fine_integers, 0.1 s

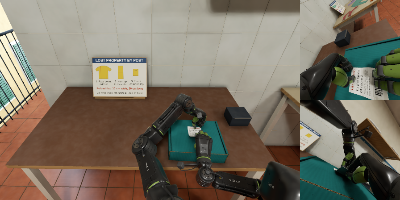R 498 211 902, 83 23 -51, 50 8 86, 0, tips 15 41 124, 20 51 125, 4 53 125, -12 50 120, -28 49 109. L 591 220 890, -4 -5 -100, -75 66 0, 18, tips 15 -30 124, 21 -63 125, 5 -63 125, -13 -64 122, -28 -66 109. Base. Camera -127 211 1572, 74 31 -60, 39 -92 -1
49827,21073,90226,14533,18072,10739,0,1486,4127,12389,2009,5122,12538,443,5305,12493,-1191,5046,12037,-2784,4904,10893,59056,22039,88970,12652,-28142,383,1816,1481,-2999,12438,2093,-6343,12536,466,-6286,12477,-1261,-6350,12171,-2763,-6590,10938,0,0,0

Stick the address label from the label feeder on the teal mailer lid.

49815,21087,90221,14534,18075,10737,0,1710,5333,11974,1977,4091,12128,468,4910,12326,-1189,5002,12033,-2767,4892,10888,58838,21927,88497,12802,-28519,709,1872,1497,-3007,12440,2090,-6335,12558,463,-6486,12676,-1259,-6357,12168,-2748,-6511,10934,-21,3,-2
